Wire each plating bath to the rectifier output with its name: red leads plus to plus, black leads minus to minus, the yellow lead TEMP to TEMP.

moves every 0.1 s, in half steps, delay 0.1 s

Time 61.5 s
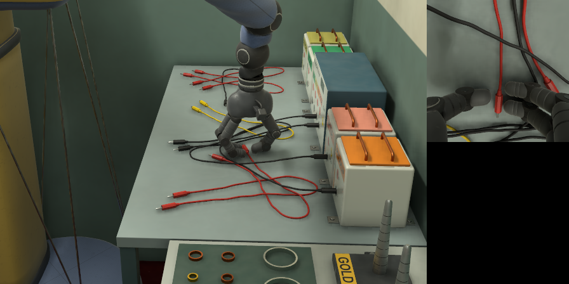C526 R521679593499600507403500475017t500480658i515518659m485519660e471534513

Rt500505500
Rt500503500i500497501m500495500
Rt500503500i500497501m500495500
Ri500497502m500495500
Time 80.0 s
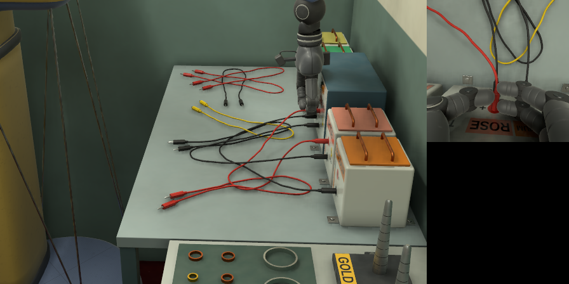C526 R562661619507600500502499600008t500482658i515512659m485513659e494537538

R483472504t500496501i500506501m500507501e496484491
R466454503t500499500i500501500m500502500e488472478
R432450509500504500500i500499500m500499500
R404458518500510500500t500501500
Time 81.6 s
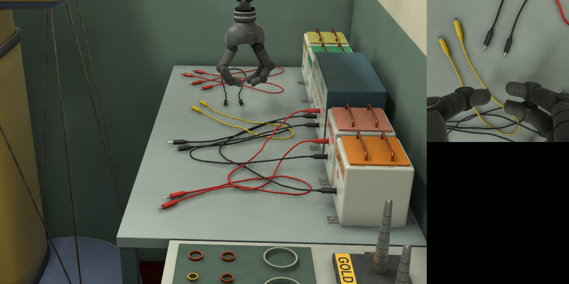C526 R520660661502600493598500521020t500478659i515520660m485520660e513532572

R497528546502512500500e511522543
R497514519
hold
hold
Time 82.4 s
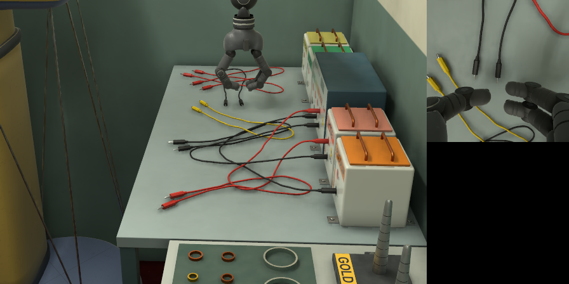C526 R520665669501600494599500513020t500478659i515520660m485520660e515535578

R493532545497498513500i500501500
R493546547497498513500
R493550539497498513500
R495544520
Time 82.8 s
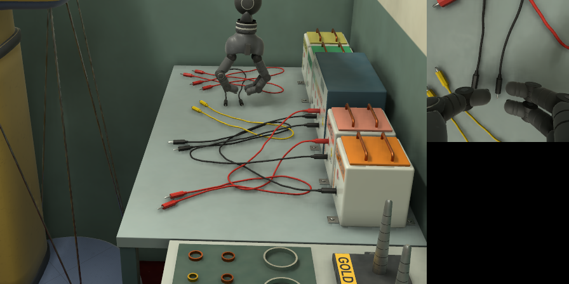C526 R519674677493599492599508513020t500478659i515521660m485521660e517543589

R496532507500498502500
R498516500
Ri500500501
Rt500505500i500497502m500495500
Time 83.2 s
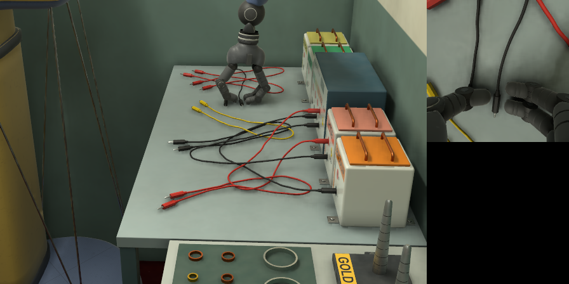C526 R519679679490599492598511514020t500478659i515520658m485521660e516546591

hold
Rm500495500
Rt500504500i500496501m500495500
Ri500496501m500495500
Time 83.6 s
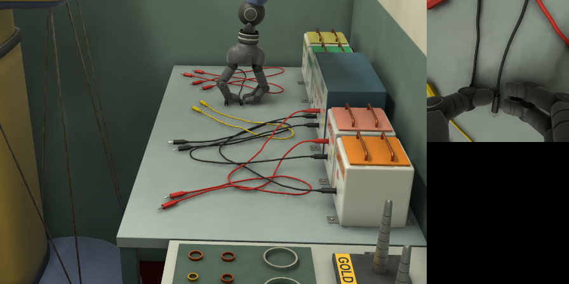C526 R519679679490599492598511515012t500482659i515517659m485516660e516546590

Rt500503500i500496501m500495500
Rt500503500i500496501m500495500
Rt500498500i500496501m500500499
Ri500496501m500500499
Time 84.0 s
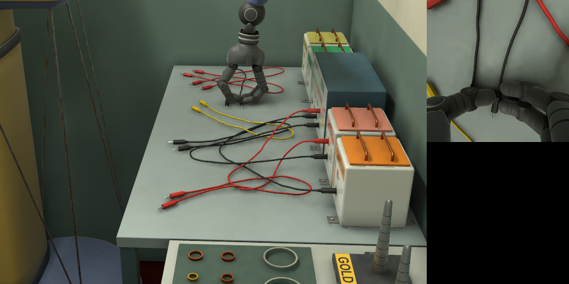C526 R519679679490599492598511515004t500485659i515512659m485512661e516546590

Ri500496501
Ri500496501
Ri500496501
Ri500496501
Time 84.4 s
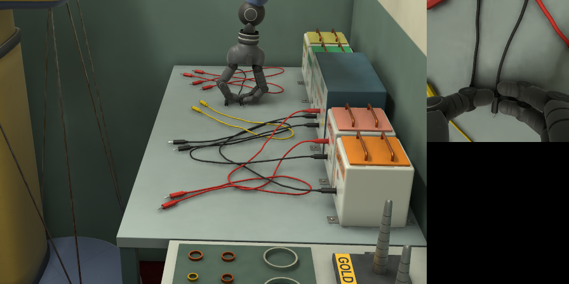C526 R519679679490599492598511515005t500483658i515507659m485512660e516546590

Ri500496500
Rt500505498i500499499m500497499
hold
hold
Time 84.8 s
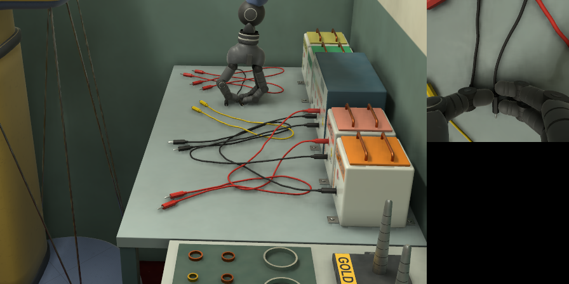C526 R519679679490599492598511514003t500483658i515505659m485512660e516546590

Rt500504499
hold
hold
hold
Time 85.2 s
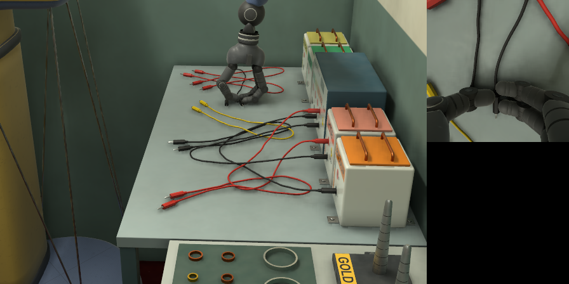C526 R519679679490599492598511515002t500484658i515506659m485512660e516546591

R499496502
R499492502
R499492502i500498499
R499492502i500497499
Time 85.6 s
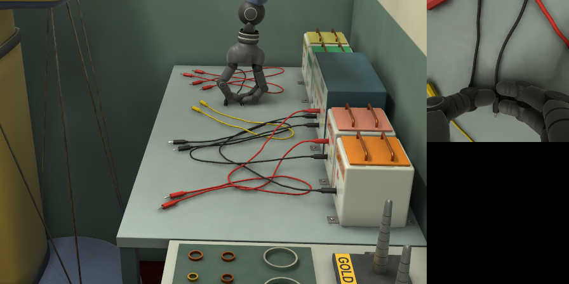C526 R519679679490599492598511515002t500485658i515507660m485512660e516546591

R499492502t500504498m500496498
Ri500496498
R499494502t500505498m500495498
R499492502i500495498
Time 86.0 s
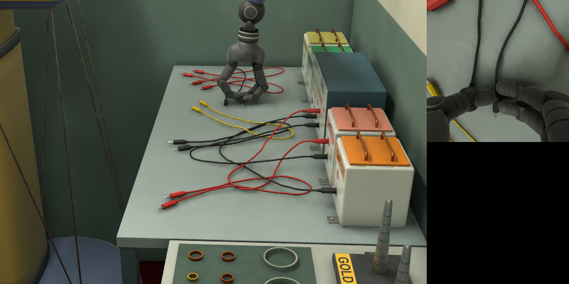C526 R519677679490599492598511515002t500485658i515507660m485512660e516545591

R499488502t500506497i500495497
R498482500m500494497
R499460502500498500500t500507497i500494497m500493497
R500434506500492500500t500508496
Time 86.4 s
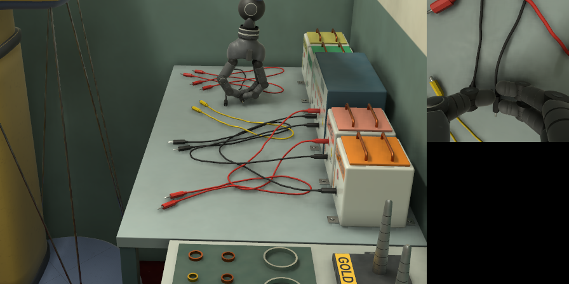C526 R519673679490599492598511515002t500485659i515506660m485512661e517543589

R509414527500474498500i500493496m500493496e516434521
R518408553499454496500t500509495m500492496
R530428585499438496500i500492496
R537460606499432496500t500510494i500492495m500491495
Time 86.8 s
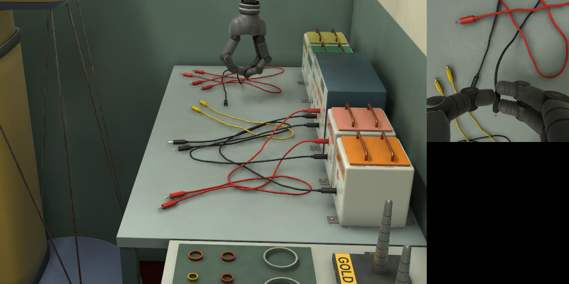C526 R523656689496599490589508544001t500485659i515506660m485512661e521529600

R539482614501430496500m500490495e514458620
R541492611503430495500t500511494i500492495e510436621
R544496608504430493500i500491495e504446614
R544502608505430495500t500512493m500489494
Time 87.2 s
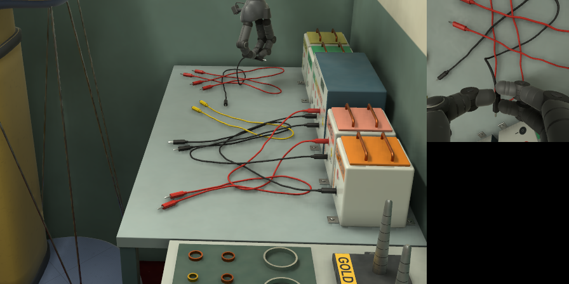C526 R531654710503600491561506579001t500485659i515506660m485512661e523520620

R554506608507430494500i500490494
R560522605507434496500t500513493m500488494
R573542583505452497500t500513492m500488493
R582560555503472497500t500514491i500489493m500487493
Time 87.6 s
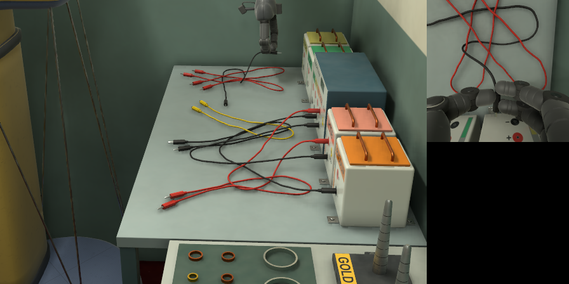C526 R546659735509600497513502599000t500486659i515505661m485512661e521520644

R570564525503488497500
R551552506
R526528496t500515490i500488492m500486492
R507508494
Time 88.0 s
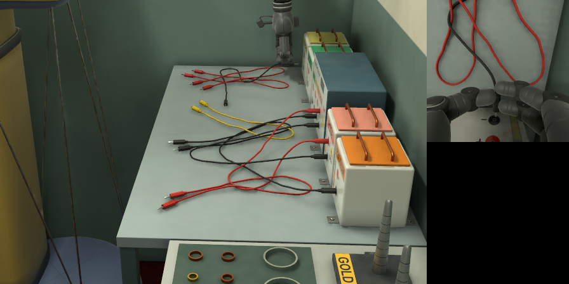C526 R558670738509600499507501600000t500486659i515505660m485512661e519528651

hold
Rt500517489i500487492m500484491
R498500500500500500500
hold
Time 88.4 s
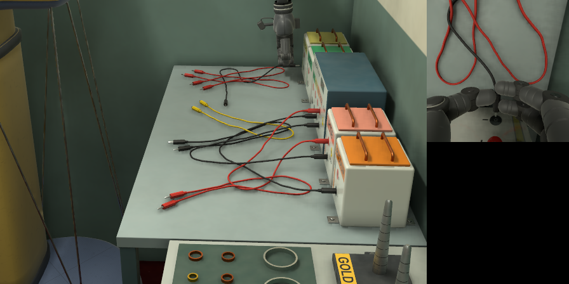C526 R558670738510600499507500600000t500486659i515505660m485512661e519528650

R500498500500498500500t500518488i500486491m500483490
R504498499500496498500
R508500500500496498500
R508502500t500519487i500485491m500482490
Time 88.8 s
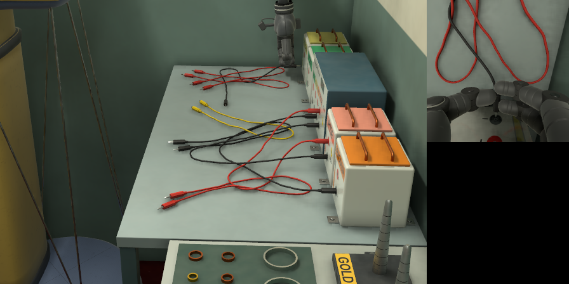C526 R559670738510599499505500600000t500486659i515504660m485512661e519529650

R508502500
R508502500t500520486i500485490m500481489
R508502500t500521485i500484489
R508500500t500522485m500480488
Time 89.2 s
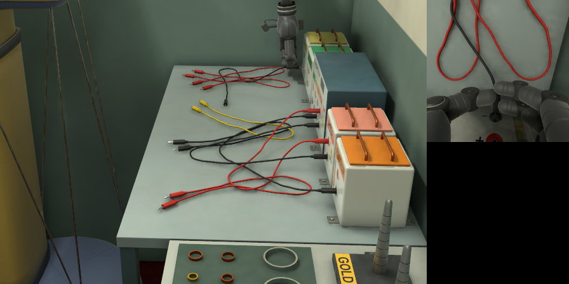C526 R561671738510599499505500600000t500486660i515504661m485512662e519529651

R510498499
R510500499
R512498499t500523484i500483488m500479487
R512498499
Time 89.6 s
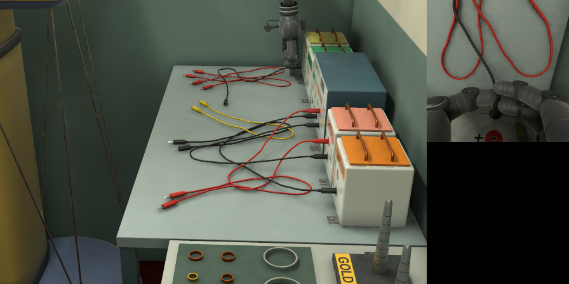C526 R563671738510599499504500600000t500486660i515504661m485511662e519530652

R517498496t500524483i500482487m500478487
R519498495
R523498492
R521498493
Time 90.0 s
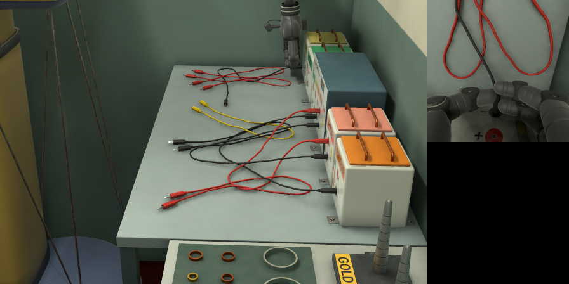C526 R564671738510599499504500600000t500486660i515503661m485511662e518530652

R517498494t500524482i500482487m500478486
hold
hold
R509498496
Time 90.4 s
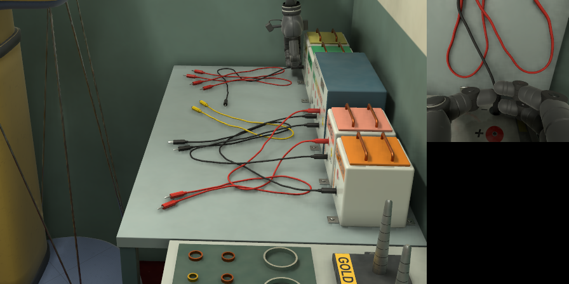C526 R564671738510600499504500600000t500486660i515503661m485511662e518530652

R503498495t500516488i500491492m500486490
R501498496t500502496i500506497m500499496
R501498496500500500500t500493500i500516499m500508498
Rt500491500i500516500m500509499
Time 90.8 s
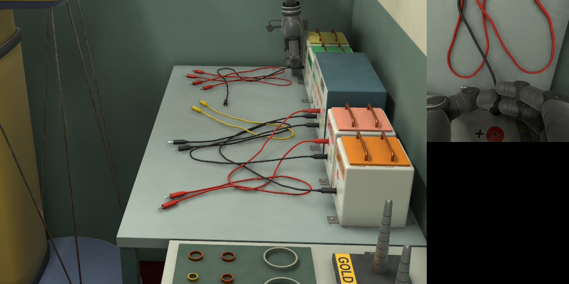C526 R565671737510599499504500600003t500486658i515509659m485513660e519530651

R497490497t500490501i500514501m500509500
R485472500t500496499i500507501m500504500e502478500
R468450502t500500499i500501500
R438434501500502500500m500499500
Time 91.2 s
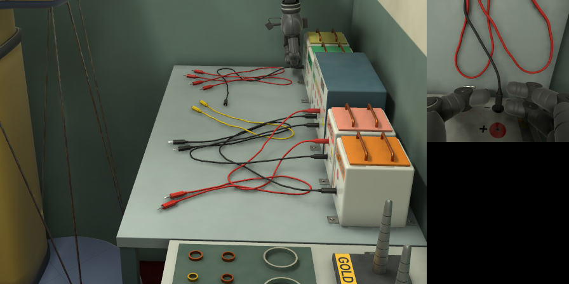C526 R562666737510599500504500600022t500477658i515522660m485521660e519525649

R411434492500506500500
R401450461498522500500e510472444
R403468434499538502500e509488430
R411484419501554504500e509504421
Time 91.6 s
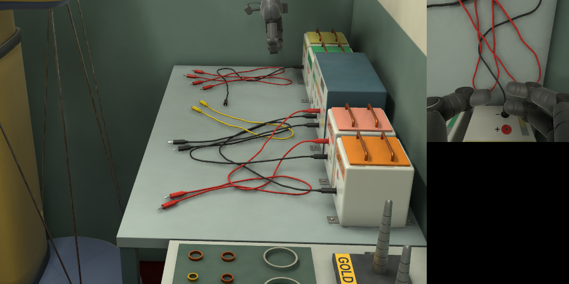C526 R542656730511599498519500598020t500478658i515521660m485520660e522518637

R422488413501564504500e506514418
R423500410499568504500e503530415
R429498409499568502500e500526411
R431500406499568502500e497528414
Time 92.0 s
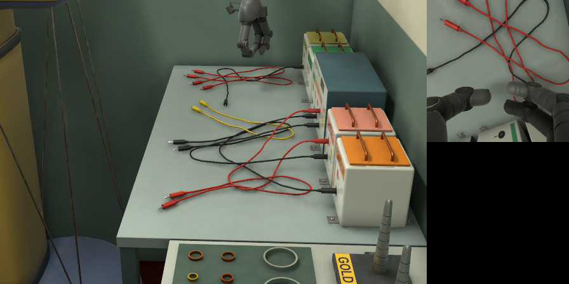C526 R528654713508600496558499582020t500478658i515521660m485520660e523520623

R433500406499568502500e493524409
R435508405499568504500e489532408
R442512410500564502500e486530411
R460514434500544502500
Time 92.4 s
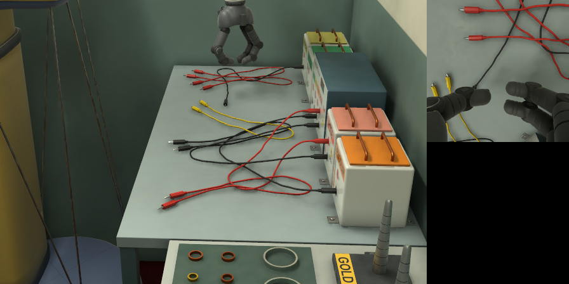C526 R513656690503600494592499538020t500478658i515521660m485520660e520527598

R479510460499524502500
R490508476499514502500
R491510480498510500500
R490510478498510500500
